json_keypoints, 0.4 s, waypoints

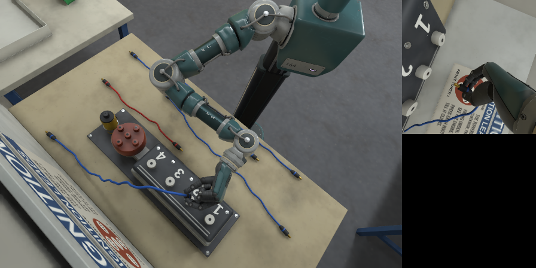R 596 -256 236, 38 -86 -35, 92 39 2, 11, tips 15 32 125, 24 57 125, 7 58 125, -10 42 56, -22 41 51. Base. Camera 727 -279 930, -43 2 -90, -21 97 12
{"arm": {"points": [551.4, -153.1, 278.3, 582.4, -262.1, 235.9, 610.6, -250.0, 236.5], "thumb": [15.1, 31.9, 124.8], "index": [24.4, 56.9, 125.2], "middle": [6.7, 58.1, 125.4], "ring": [-10.0, 41.9, 56.3], "little": [-21.8, 41.4, 50.9]}, "base": [0.0, 0.0, 0.000]}

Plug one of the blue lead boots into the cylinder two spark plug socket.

{"arm": {"points": [517.1, -147.7, 203.9, 574.5, -252.7, 190.8, 591.5, -241.5, 190.9], "thumb": [18.7, 62.9, 111.3], "index": [21.4, 43.1, 119.3], "middle": [5.5, 44.6, 118.5], "ring": [-10.5, 41.5, 56.9], "little": [-21.1, 40.6, 51.6]}, "base": [-0.1, 0.1, 0.000]}
